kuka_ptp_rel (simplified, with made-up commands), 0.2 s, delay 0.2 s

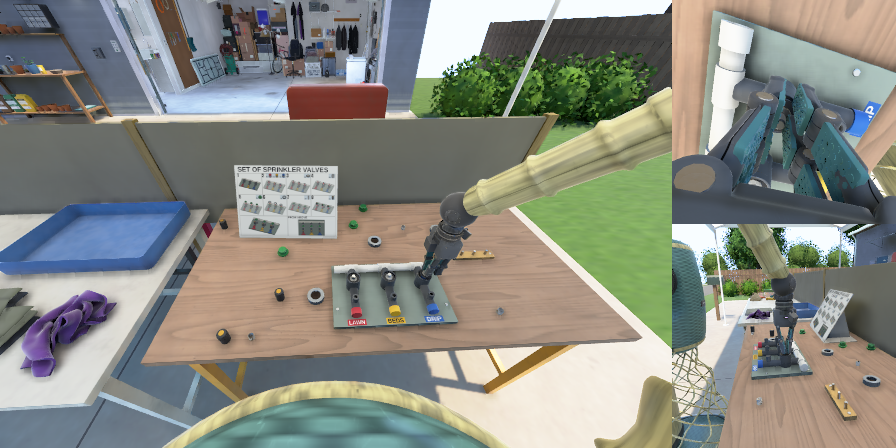R joints 147 34 9 127 -64 -38 134, 574 -308 99, 0 0 -100, -100 -5 0, 10. Torso joints 608. Base. Head 0 41. Camera 134 -1 665, 76 -1 -65, -1 -100 0

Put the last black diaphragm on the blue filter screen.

PTP_REL {A1 -0.66, A2 0.41, A3 0.24, A4 -0.13, A5 -0.95, A6 -0.02, A7 0.62}
GRIP(8.2)
